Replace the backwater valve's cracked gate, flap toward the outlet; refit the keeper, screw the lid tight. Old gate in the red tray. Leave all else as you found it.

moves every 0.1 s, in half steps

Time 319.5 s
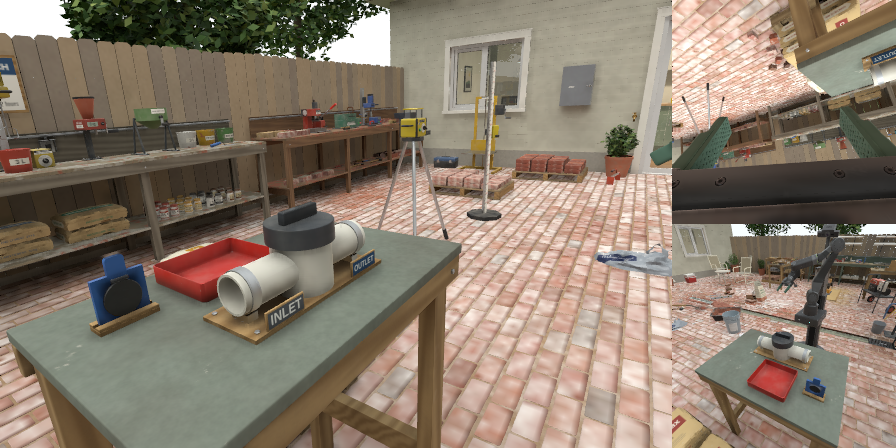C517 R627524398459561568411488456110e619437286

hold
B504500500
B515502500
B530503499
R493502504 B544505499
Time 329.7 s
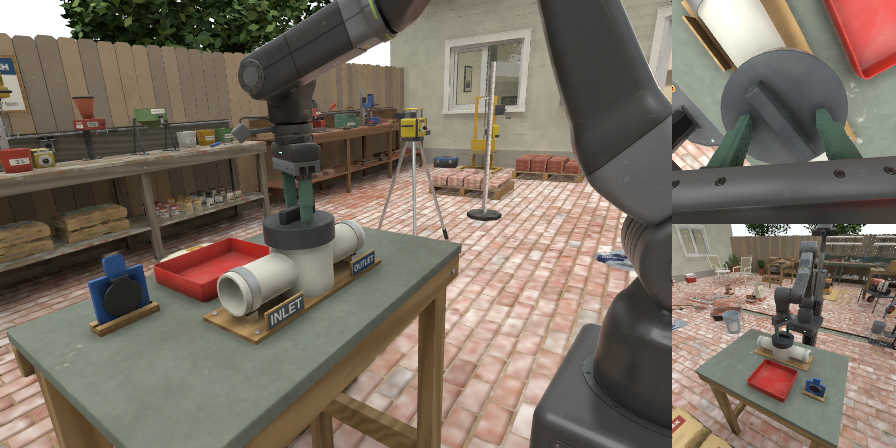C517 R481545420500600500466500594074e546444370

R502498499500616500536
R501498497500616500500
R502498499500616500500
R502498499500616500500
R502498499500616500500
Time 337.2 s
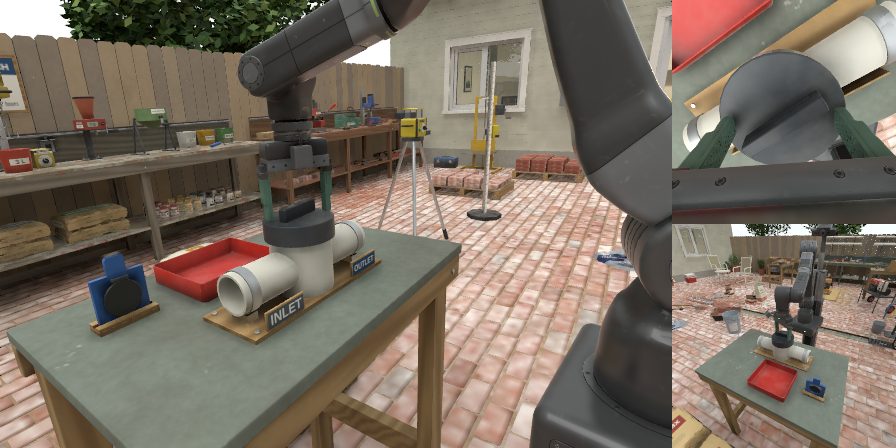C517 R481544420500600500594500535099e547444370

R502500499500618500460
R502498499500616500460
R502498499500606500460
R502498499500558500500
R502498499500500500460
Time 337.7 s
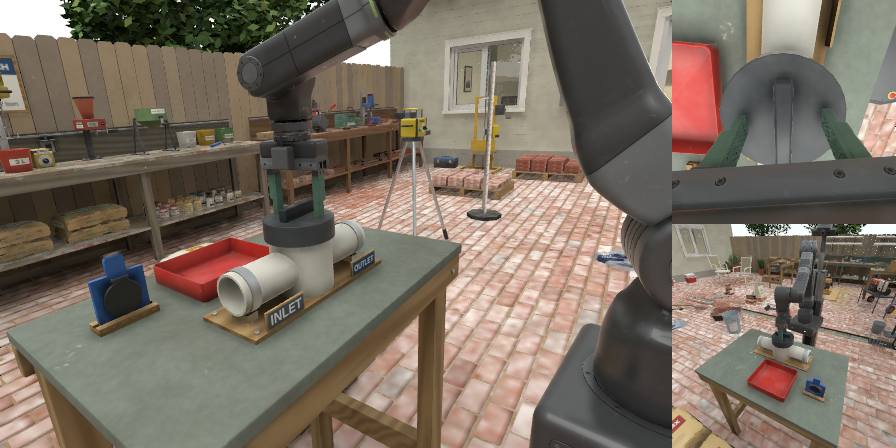C517 R481544420500600500590500456063e547444370

R502498499500450500460
R502498499501416502460
R502498499499402503465
R504498499500396500500
R504498499500394500500
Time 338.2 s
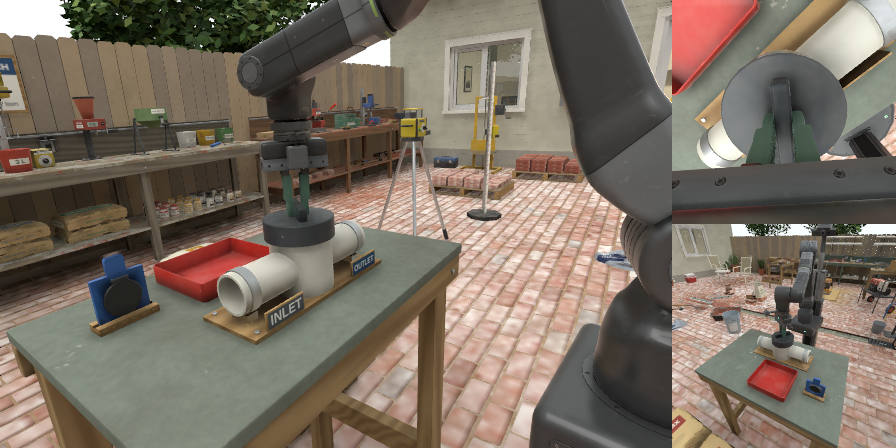C517 R481544420500600500593500538016e547444370

R506498498500394500500
R506498498500394500500
R506498498500394500500
R506498498500394500500
R506498498500394500500
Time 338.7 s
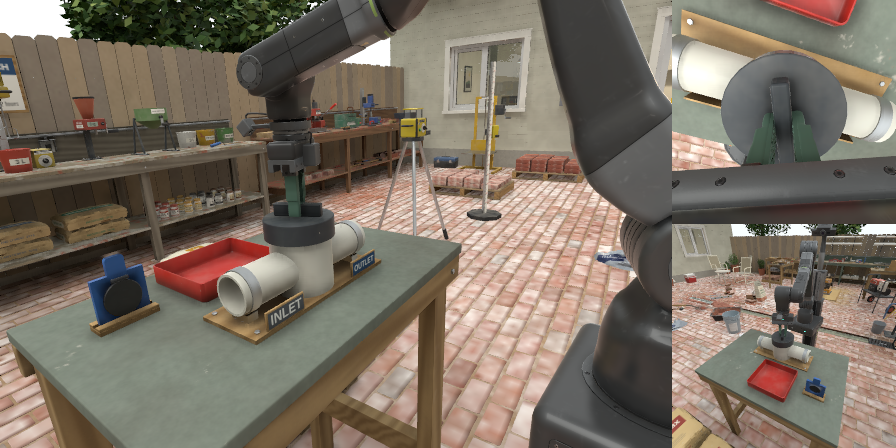C517 R480544420500600500516500599015e547444370

R506498500500396500500
R506498500500396500500
R506498500500394500500
R506498500500396500500
R506498500500412500500
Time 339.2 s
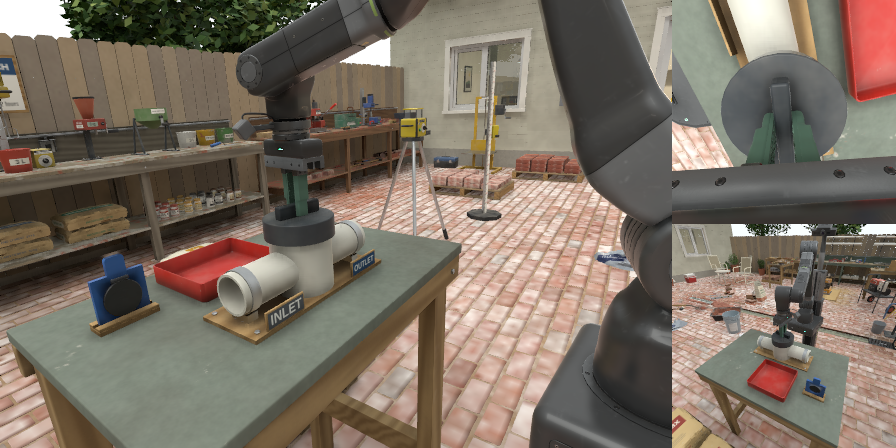C517 R481544420500600500426500568015e547444370

R506496500500434500500
R504494501500464500500
R504490501500488500500
hold
hold
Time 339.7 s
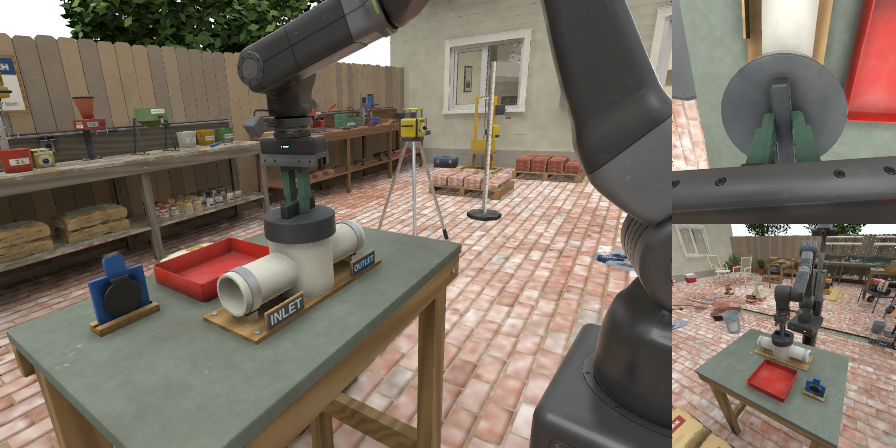C517 R481543420500600500413500549015e547444369

hold
hold
R502476499
R499454496500504500500
R488446481500518500500
R473448462500534500500
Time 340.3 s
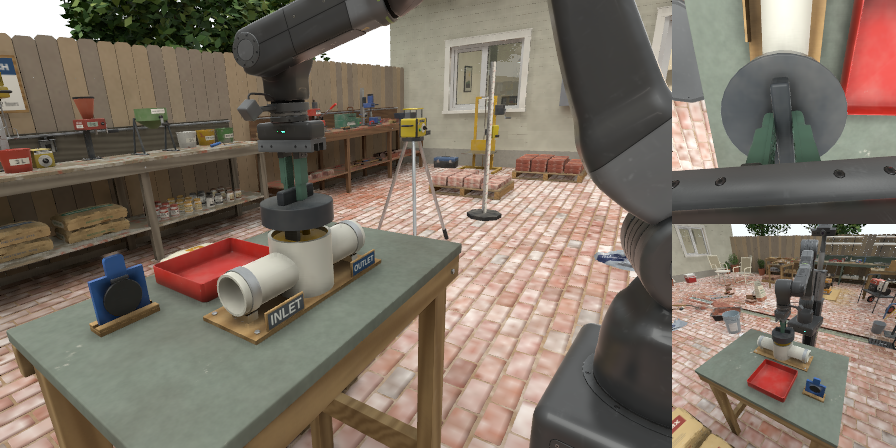C517 R480535419500600500416500554015e549443368

R461456445500554500500
R454466435500568500500
R448478431500574500500
R448486429498576501500
R447490427498576501500
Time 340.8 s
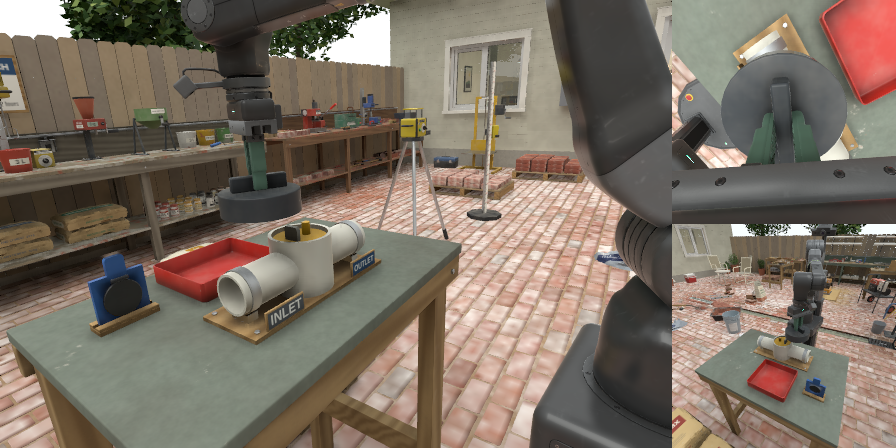C517 R466527401501600500464501593015e545443361

R447494427501576502500
R447502427500576500500
R448510429500576500500
R448518431500576500500
R451524432499576503500
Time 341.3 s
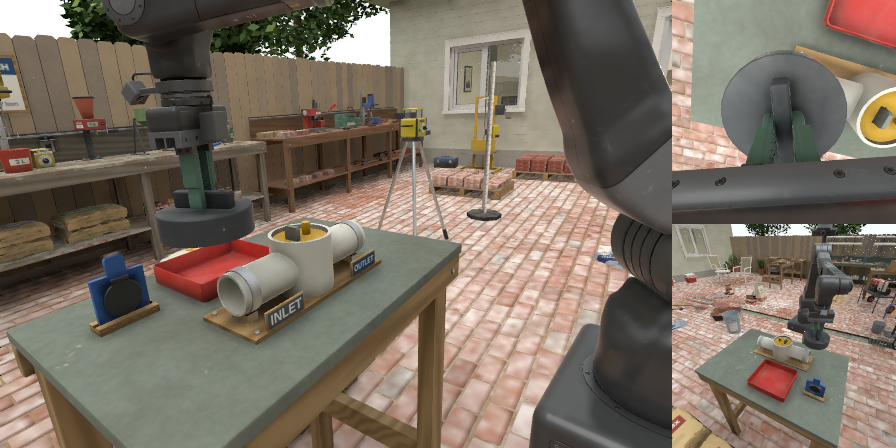C517 R451529381501600500536500593015e536448354

R454534435499576503500
R458544440500576500500
R465564450500572500500
R474580464500566500500
R489594480498542501500
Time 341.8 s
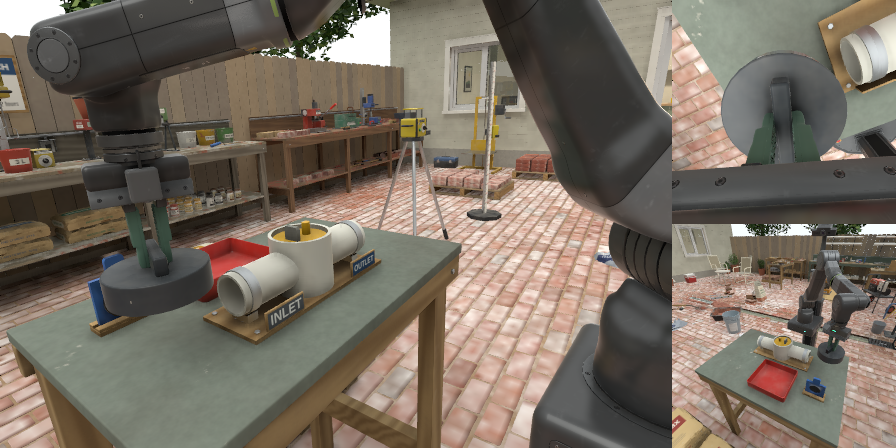C517 R439546366501600500587499549015e524456348

R498600492499518503500
R502586499
R504566501
R504544501
R502528499
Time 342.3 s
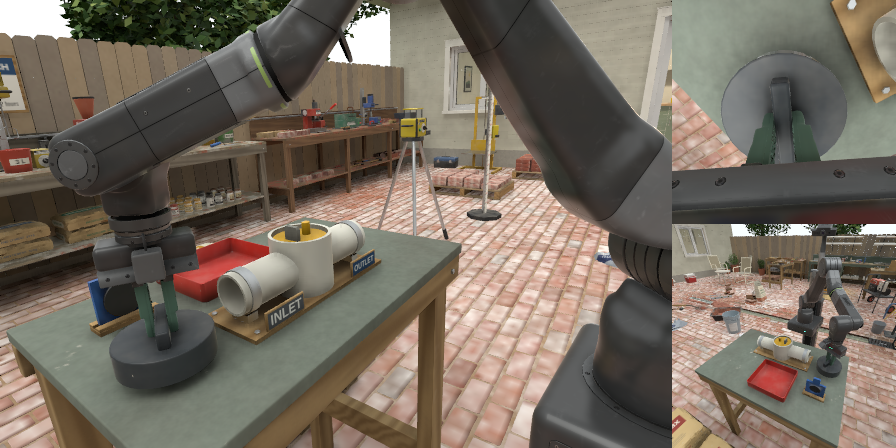C517 R439567365500600499591501542015e517462348

R502518499
R504512501
R504504501
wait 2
R502500499500500500521
hold
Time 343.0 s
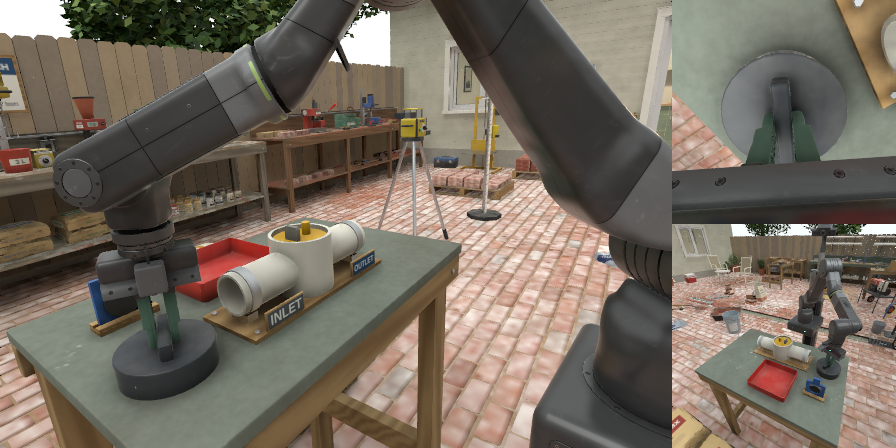C517 R439571365500600500591500542015e516464348

hold
hold
hold
hold
R503486501
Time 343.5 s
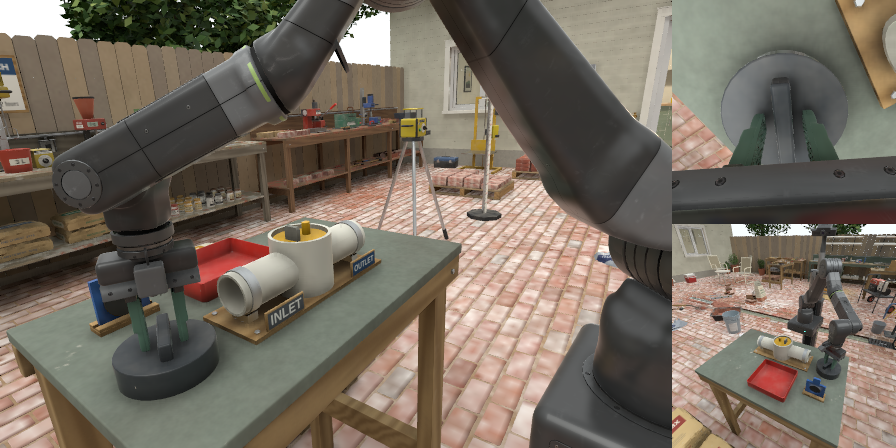C517 R439571365500600500591500542036e516464348

R503466501
R506444504499506503500
R512430511499516509500
R524430528497534516497
R539434548492556526500
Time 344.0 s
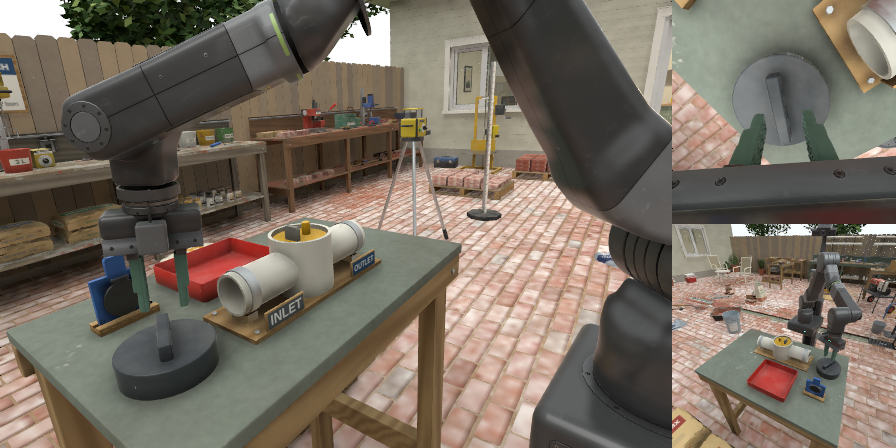C517 R441557368493600499596507529036e525455349

R550442564486570534500
R560452575481576538500
R564464582474578538500
R567470584466578538500
R567476585459574536500
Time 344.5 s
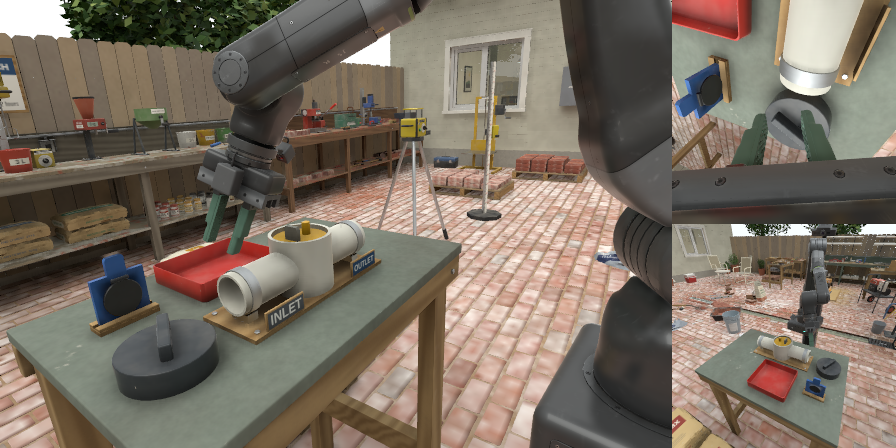C517 R457545389457590495581537455033e551440357

R570480587455570536500
R570484587450568535500
R572488586446564534500
R568492581445556532500
R560492575448544529500
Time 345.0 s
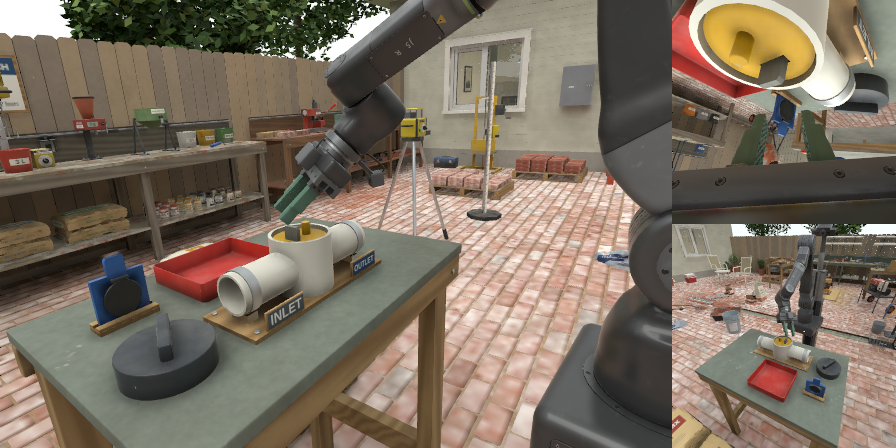C517 R476541413426567494524518405033e567436368

R549496562459530524500
R537500545477516514500
R525502526491506505500
hold
R502498499
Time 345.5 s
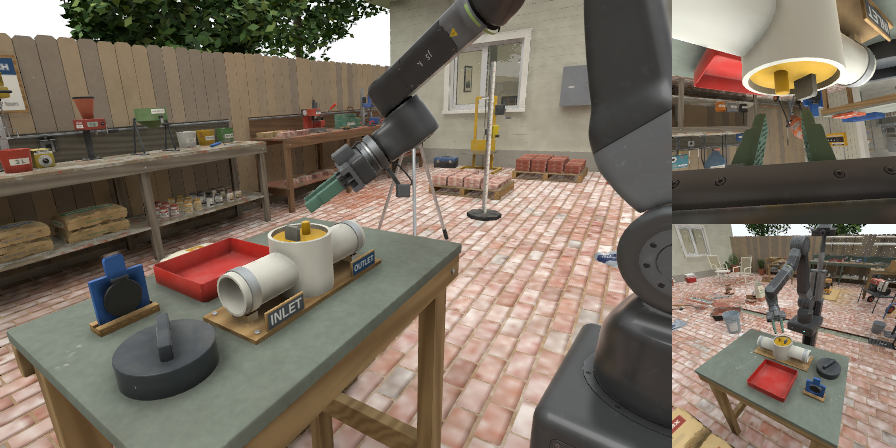C517 R485541424418556493508499400033e569438376

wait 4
R499500498
hold
hold
hold
R489510497500500500495
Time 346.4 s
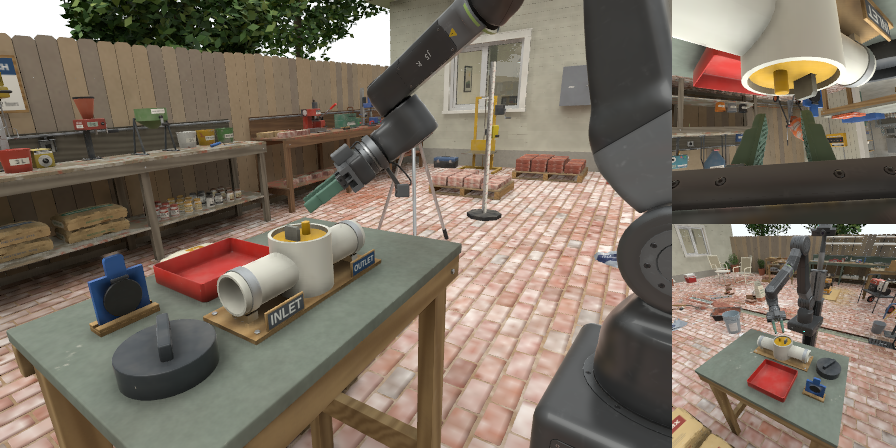C517 R484541424418557493508500400033e569438376

R480522496
R484532497
R495536497502500499500
R499534498
R501524497
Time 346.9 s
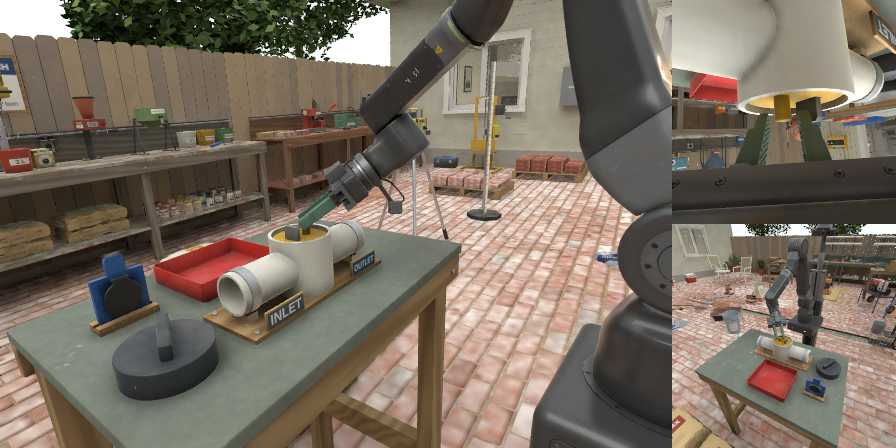C517 R481550423418557493508500400028e564441381

R502512499
R502502499
hold
R501498497500500500472
hold
hold
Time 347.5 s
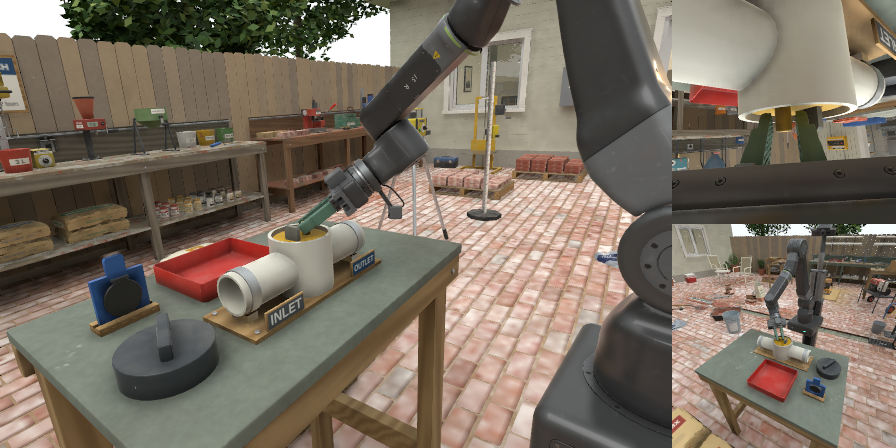C517 R481551423418557493508500400015e563442382

hold
hold
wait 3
R501482497
R502464499
R502452499
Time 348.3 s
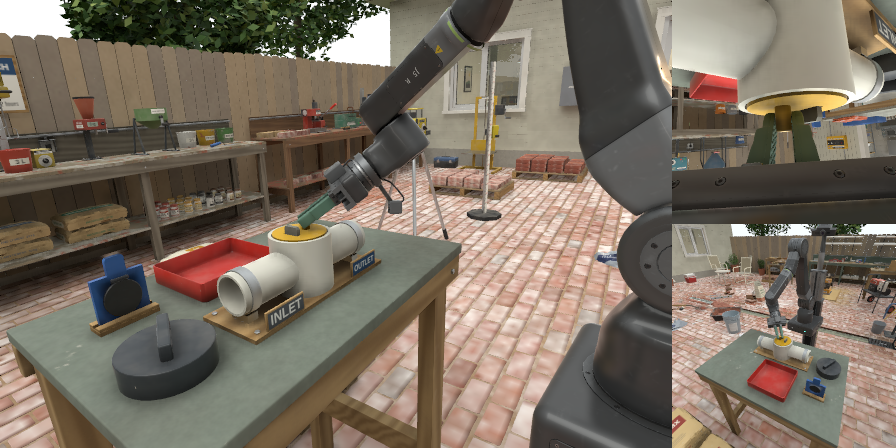C517 R481548423418557493508500400015e565440380

R500448506
R498454532500498500500
R498468558500496500500
R494488586500496500500
R492502606500494500500
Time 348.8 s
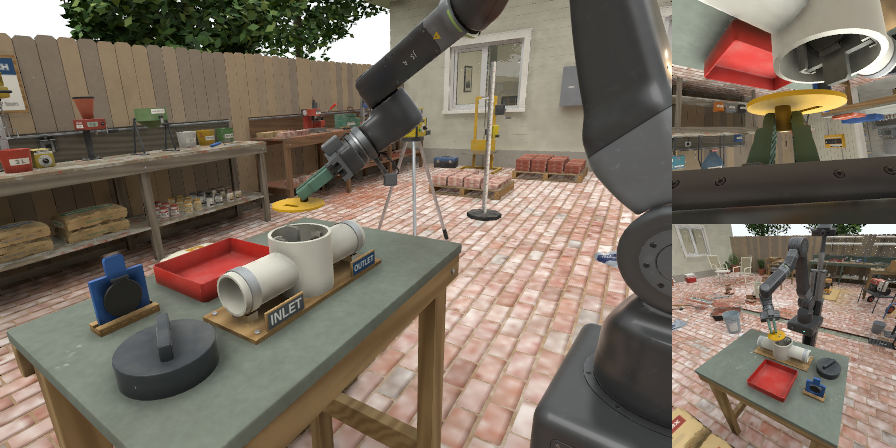C517 R480538436419558491511500401015e566441382

R491518610500494500500
R493528607500494500500
R492536606501494502500
R493546601501494502500
R494558592501494502500
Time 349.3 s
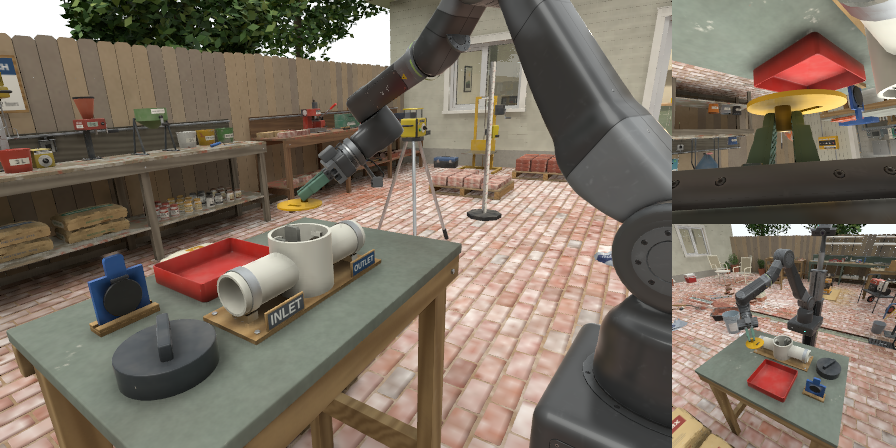C517 R478547466420557485518499402015e557456406

R495568582502494499500
R496578560502496499500
R498582534
R500572513501500502500
R500556500
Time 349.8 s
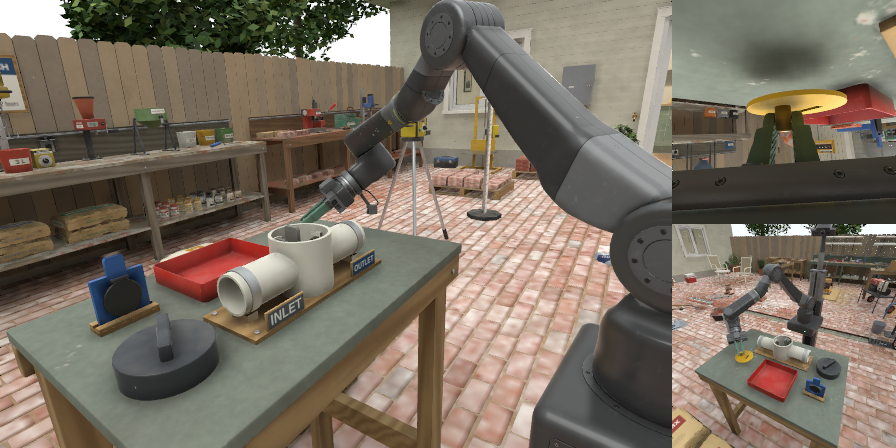C517 R477568481420557482521500402015e552475423

R501540496
R501528497
R499518498
R499512498
hold
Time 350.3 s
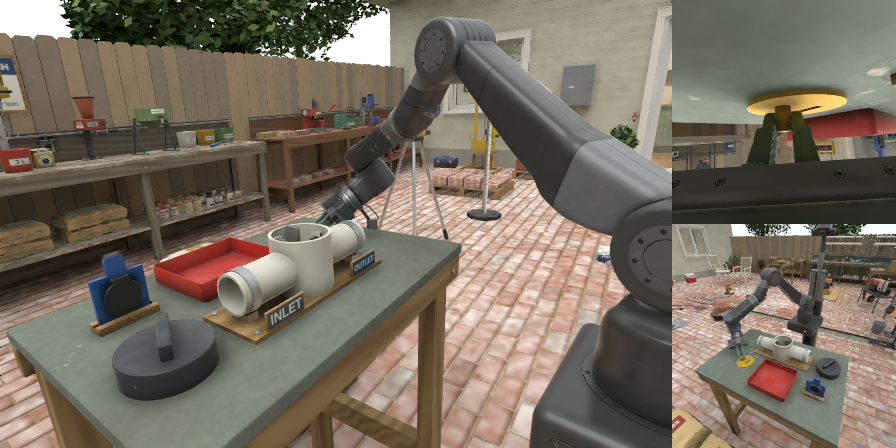C517 R477576481420557482521500402015e550479426

R501500497
hold
hold
R501500497500500500514
hold
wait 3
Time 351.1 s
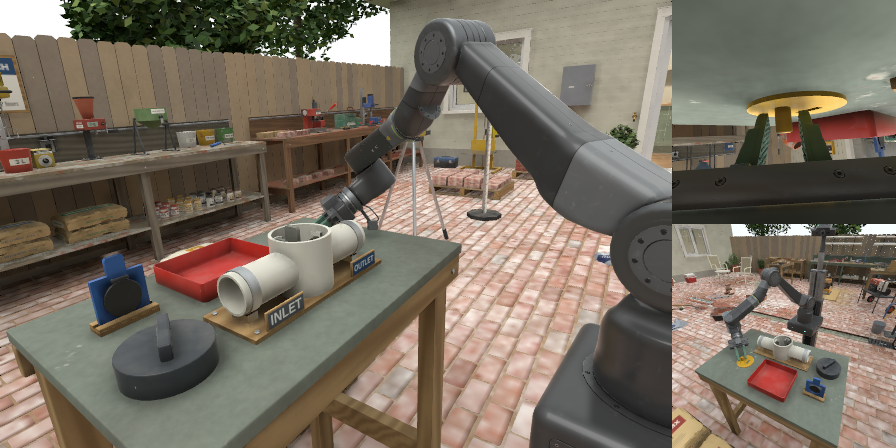C517 R477577481420557482521500402029e550479426

hold
R503484497
R508462499
R511442490501496497500
R512428471501486496500
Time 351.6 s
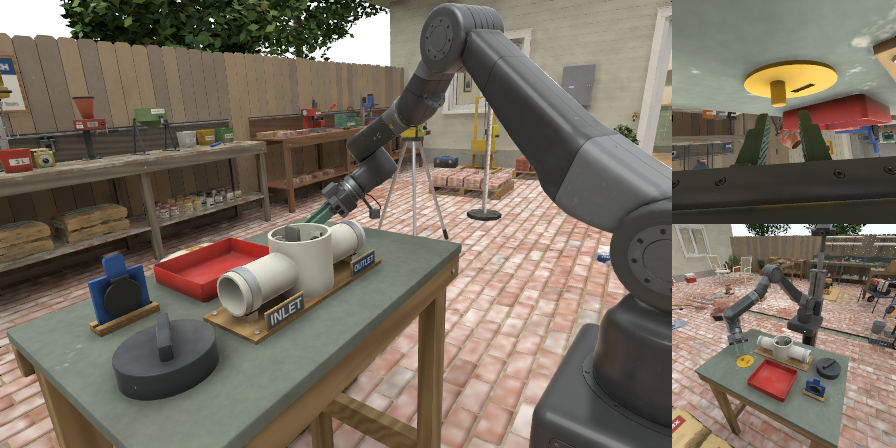C517 R479567479421558481524500403029e552475423

R509420443503476495518
R506422414503468495500
R504428394503462495500
R501436384501460496500
R499444379499458498500
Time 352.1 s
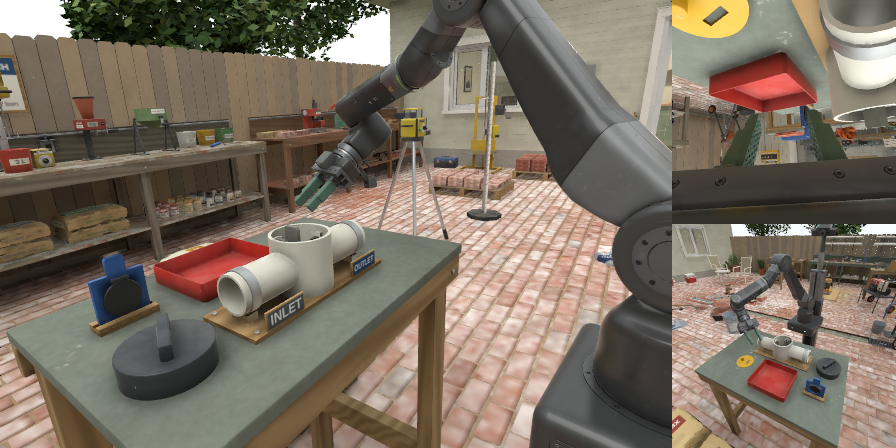C517 R480548453434562458554500416047e554460409

R497452375496458501500
R497462375495460504500
R497474375493462504500
R498488389493468504500
R499502418497480503500
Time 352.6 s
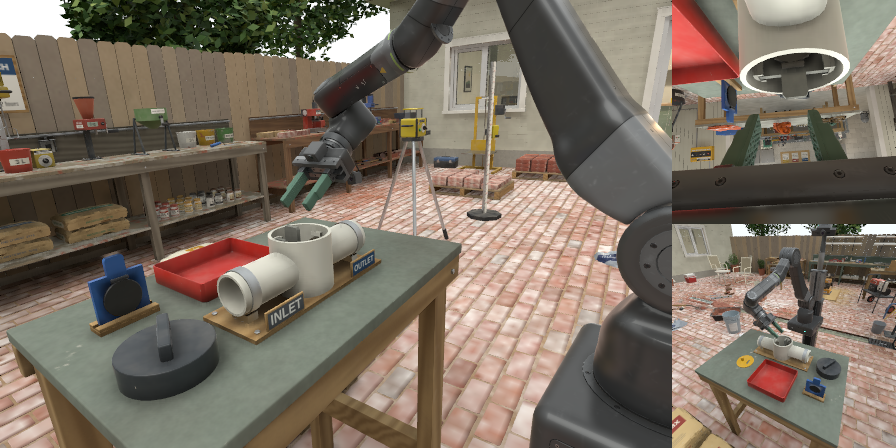C517 R479541422450558436578499438047e551452396

R501508451499492503500
R501504479
hold
hold
R496522493500500500497
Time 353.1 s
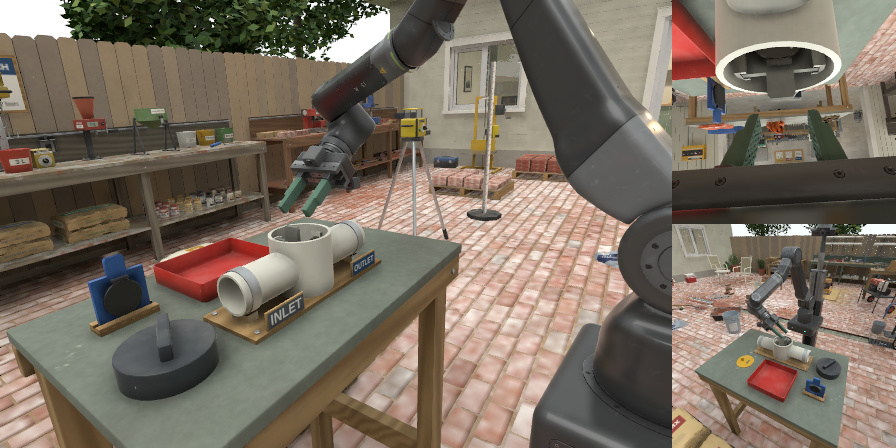C517 R479542417450557435579500439047e551451394

R492546488
R493550490
R498538494
R501520497
hold
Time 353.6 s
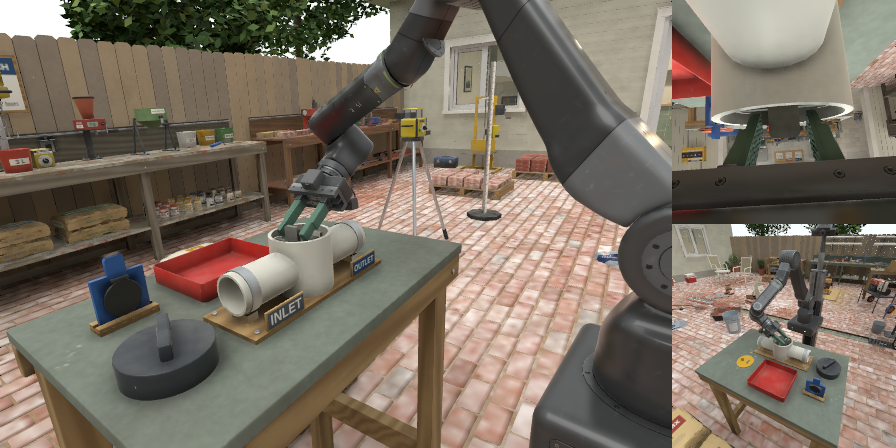C517 R477553416450557435580500439044e547455397

R502500499
R502500499500500500460
R502498499500500500460
R501498497500500500490
R501498497500500500490
R501498497500500500490
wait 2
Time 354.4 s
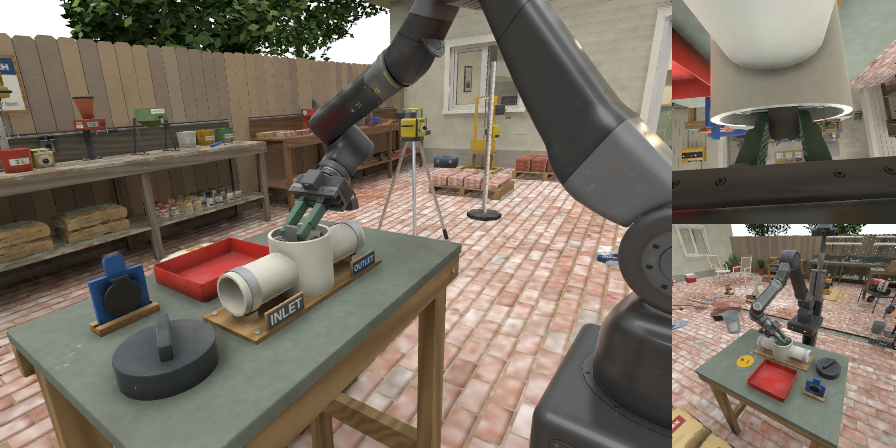C517 R477553416450557435579500439029e547455397

hold
hold
R502478499
R500454500
R502432499
R502414499501498502500
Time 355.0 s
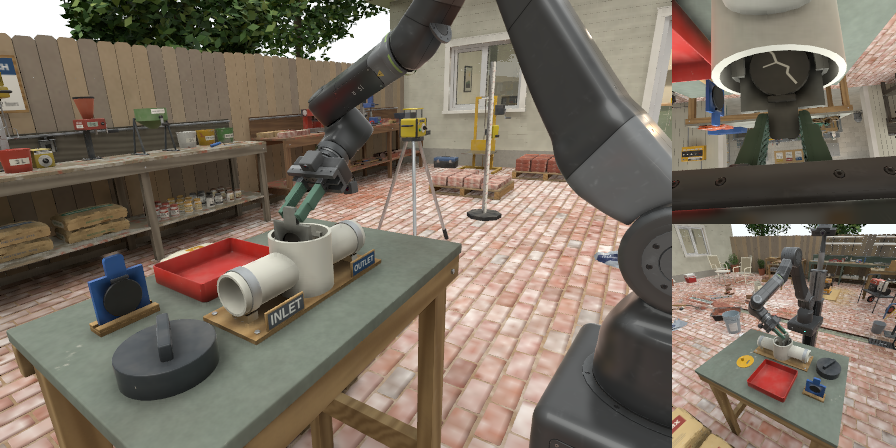C517 R478541416451557435580500439029e550452394

R500396500504494507500
R496390501513488513500
R485416511527476525500
R476454518536462535500
R466492526541456542500
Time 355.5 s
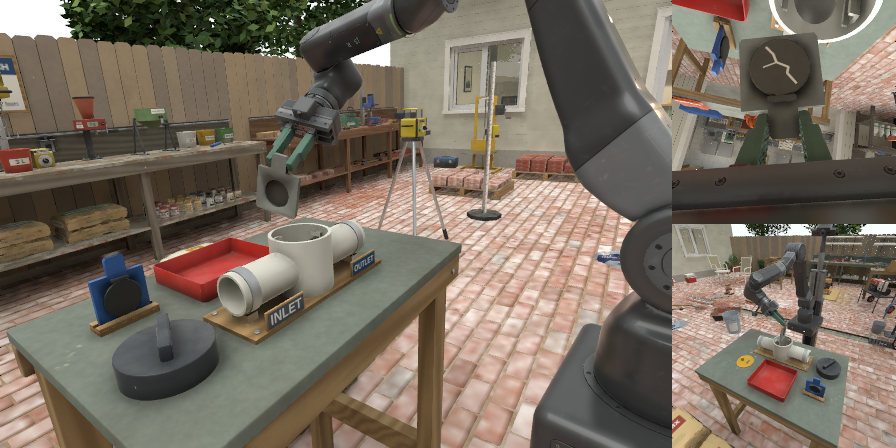C517 R473521419453561437588530463029e554447387

R462518527543452543500
R464532526545450542500
R466538524543450541500
R468540523543450541500
R470542524543448541500
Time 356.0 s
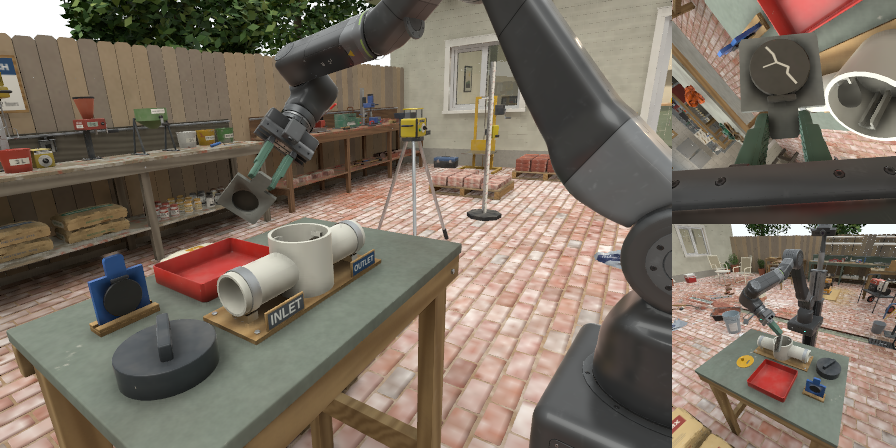C517 R463531427456568442571566524029e545454393

R471542522542446539500
R471544522542446539500
R471544522542444539500
R473544521541442537500
R473544521541442535500
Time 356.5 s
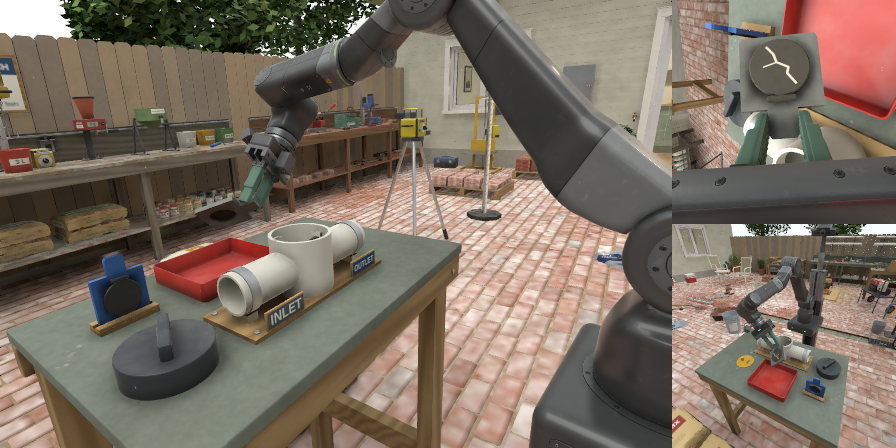C517 R455544433461575447518563576029e536463398

R473544521538442534500
R473544521538440534500
R473544521538440534500
R473544521536438533500
R471544522535438531500
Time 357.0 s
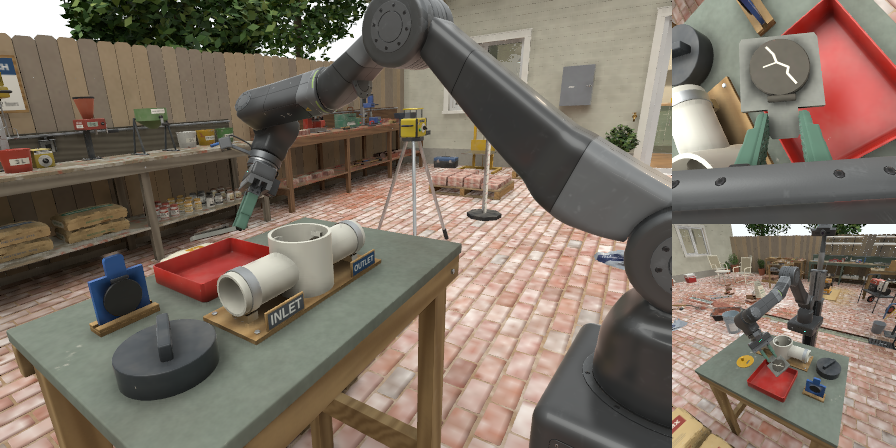C517 R447557440466581453453528584029e527474402

R472544524534438529500
R474540523532442528500
R473536521521458520500
R475530519512476511500
R484518509506490504500
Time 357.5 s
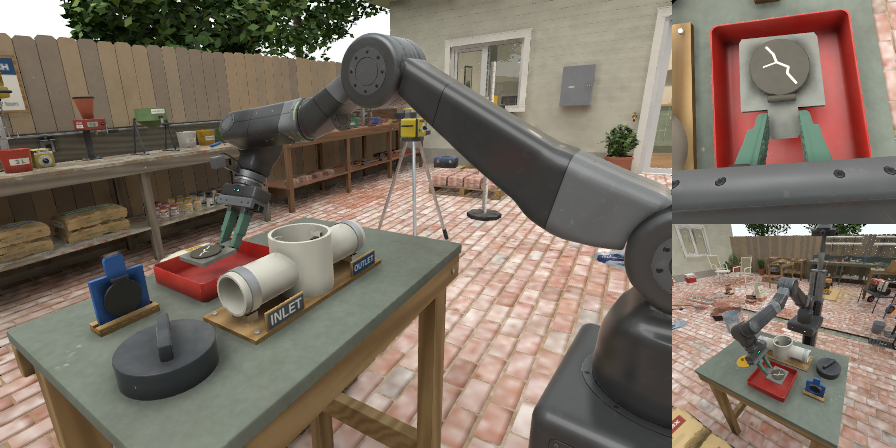C517 R439567446469585457421502561029e519487405

R496504501
hold
hold
hold
hold
R502520499
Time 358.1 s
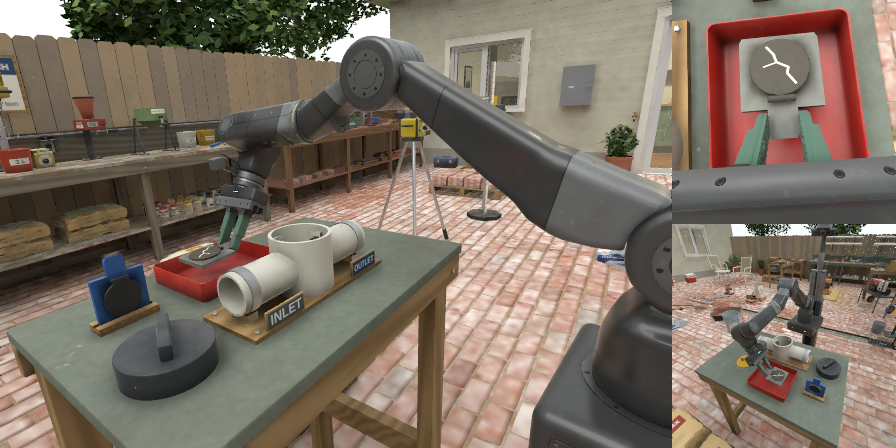C517 R439568446468585458421501561029e519488405

R502540499501500502500
R502542499
R502532499
R502522499
R501514497
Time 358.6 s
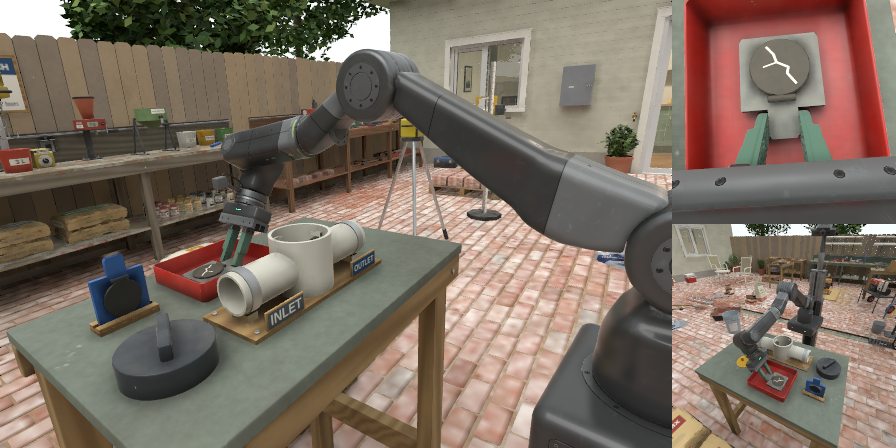C517 R439577446468585458421500561029e517492407

R501506497
hold
hold
R502500499502500499514
hold
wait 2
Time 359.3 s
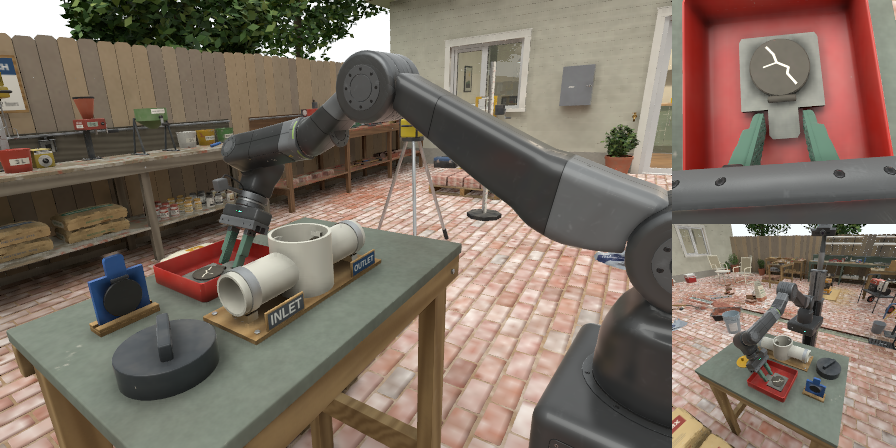C517 R439578446468585458421500561043e517492407

hold
hold
R502486499
R502464499
R501438496499504498500
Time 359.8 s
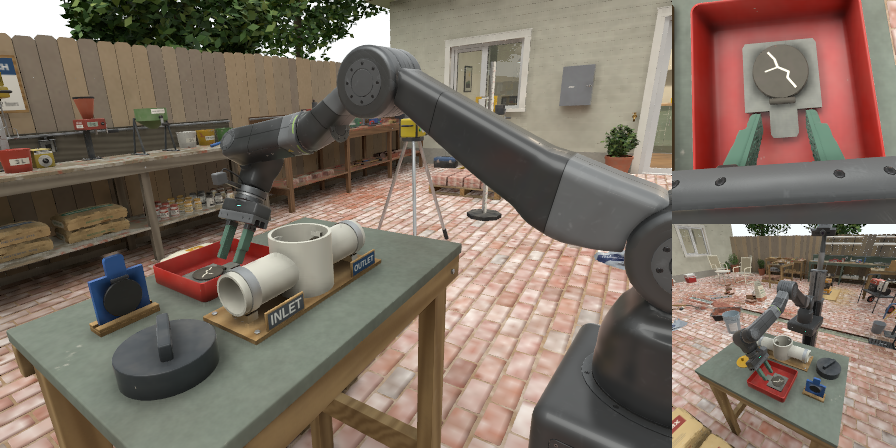C517 R439573446468585458421500561043e518490406

R498420492503512497500
R487414479506532494507
R473418456511558490500
R460430435513576489500
R454446422511582496500
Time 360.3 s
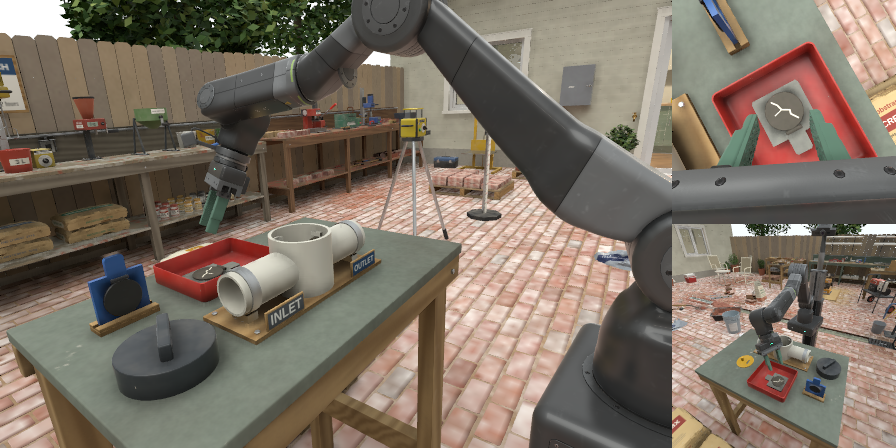C517 R432552435460590484459498591050e523470390

R451460419509578503500
R454470422509574508500
R458478427506568513500
R462484434503560516500
R466488440502554518500
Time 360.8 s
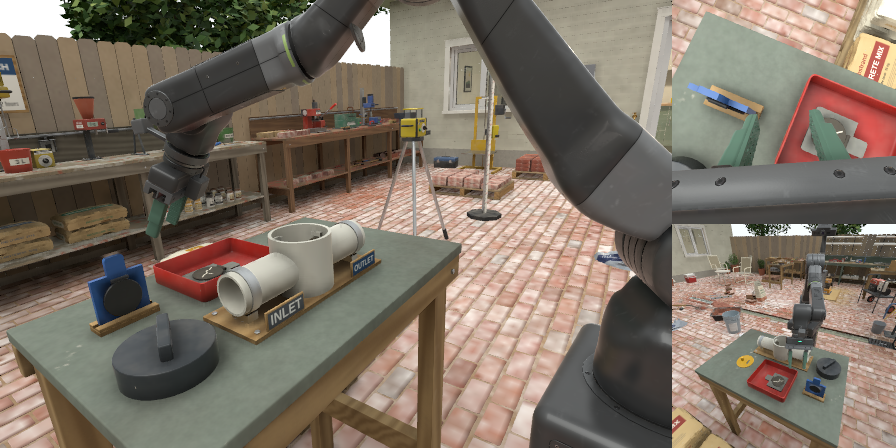C517 R419546415451585518523492597050e524459367

R469490443502550520500
R470490447502546520500
R471492450501542523500
R474496452500534521500
R476498453500522515500
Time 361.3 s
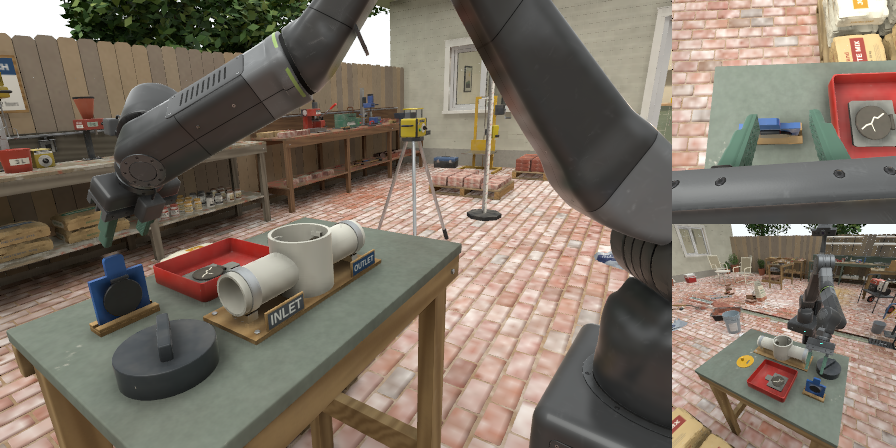C517 R411544400447575539558499582050e521459356

R485500465501512508500
R495500485
hold
hold
hold
hold
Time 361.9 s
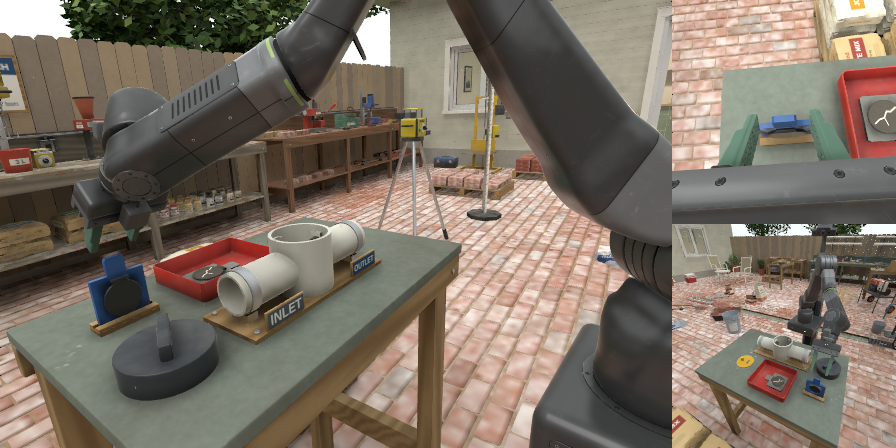C517 R409545396447574541561500579050e520460353

R505496503
R506496504
hold
hold
R502498499
R500500500498500501493
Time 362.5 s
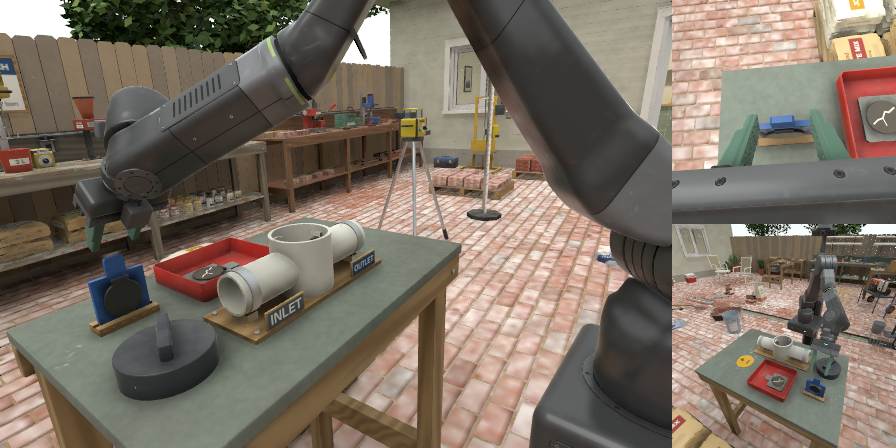C517 R409545397447574541561500579050e520460353

R491510505
R482522510500500500500
R486534509
R497540503
R502534499
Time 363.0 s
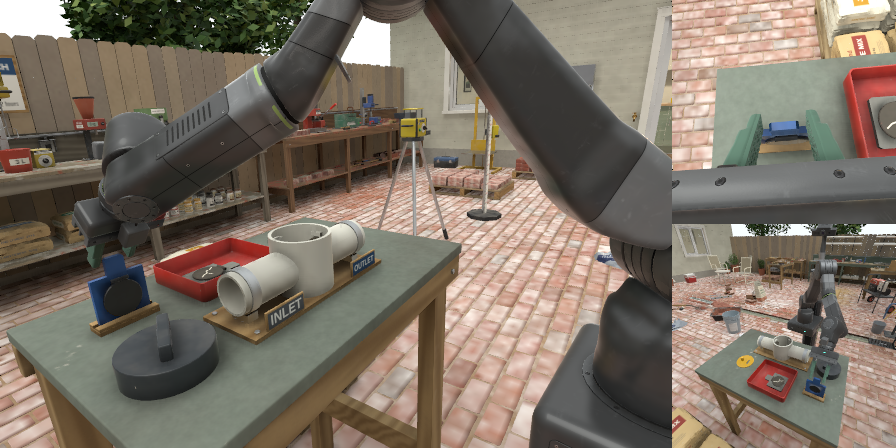C517 R406553398447574541561500579043e515465355

R504526499
hold
R504502501
hold
R502498499500500500460
R502498499500500500460
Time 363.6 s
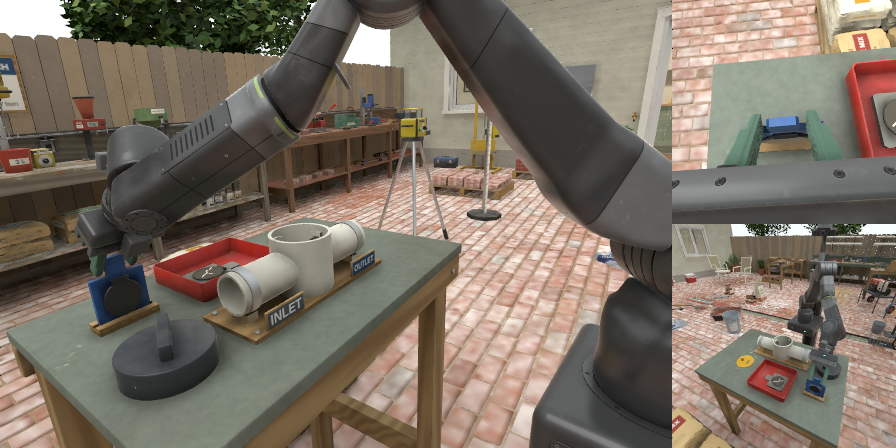C517 R406556398447574540561500579043e514466355

R502498499500500500460
hold
hold
R504498501500500500471
hold
hold
